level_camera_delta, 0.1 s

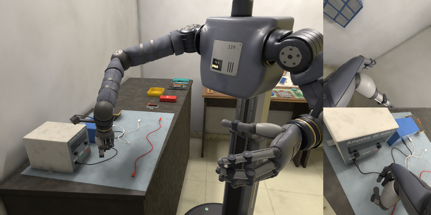R -255 542 757, 2 94 -35, -30 34 89, 6, tips 18 32 106, 18 62 108, 6 43 74, -10 40 66, -22 39 59. L 114 225 355, -96 5 28, 27 -16 95, 96, tips 15 12 123, 21 -106 124, 4 -106 125, -13 -107 122, -28 -104 102. Base. Camera 603, -1 39 92, 100 2 0

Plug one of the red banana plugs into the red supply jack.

R532499498509472503499t500500500i500500500m500500500r500500499l500500500 L500500501 B500500500
